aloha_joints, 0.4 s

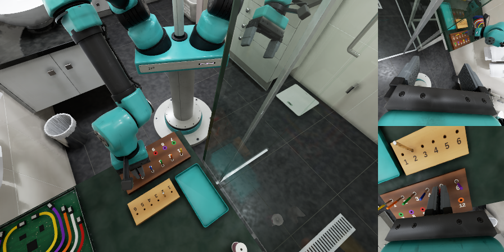R joints -5 45 104 -47 21 -153, 704 -202 62, 29 9 -95, 30 -95 0, 4. L joints -5 -1 136 55 8 -50, 424 213 265, 63 -42 -65, -11 -88 46, 86. Camera 890 -66 630, -50 7 -86, 13 99 0
[-0.086, -0.021, 2.372, 0.952, 0.146, -0.881, 0.91, -0.080, 0.779, 1.824, -0.823, 0.363, -2.665, 0.04]

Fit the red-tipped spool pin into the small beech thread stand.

[-0.086, -0.021, 2.372, 0.949, 0.146, -0.878, 0.91, -0.085, 0.771, 1.820, -0.801, 0.373, -2.684, 0.00]
